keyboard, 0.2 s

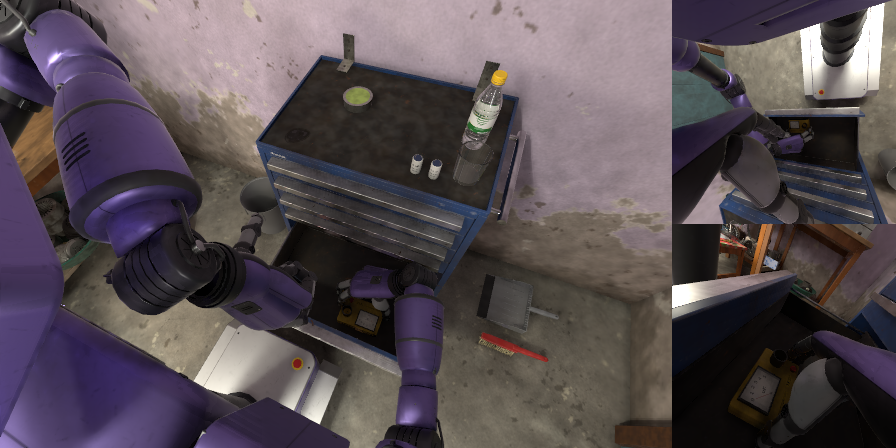R 35 1268 369, -6 99 -13, -92 -1 39, 155, tips 26 -9 218, 42 172 219, 11 173 219, -17 75 98, -39 74 89. L -165 646 291, 8 61 79, -36 -72 60, 168, tips 27 18 216, 41 -183 218, 11 -183 220, -17 -70 116, -37 -68 104. Camera 1667, -5 86 51, 100 6 0

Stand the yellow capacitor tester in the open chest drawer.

R> r3 x12 thumb 0 -27 -4 index 1 19 -2 middle 0 15 -1
